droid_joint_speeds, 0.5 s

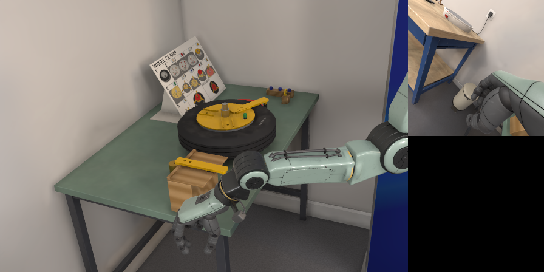R joints -32 15 82 -17 -59 26, 622 304 861, 7 2 -100, 98 18 7, 34, tips 19 29 149, 31 83 150, 8 83 149, -13 48 80. Torso joints 749. Base. Camera 210 1088 1647, 37 -80 -47, -92 -38 -8

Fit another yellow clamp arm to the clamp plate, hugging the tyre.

[0.00, 0.00, 0.00, 0.00, 0.00, 0.00, 0.70, 0.000, 0.000, 0.000, 0.000, 0.000, 0.000, 0.000, 0.000, 0.000, 0.000, 0.000, 0.000, -0.093, 0.000, 0.000, 0.000]
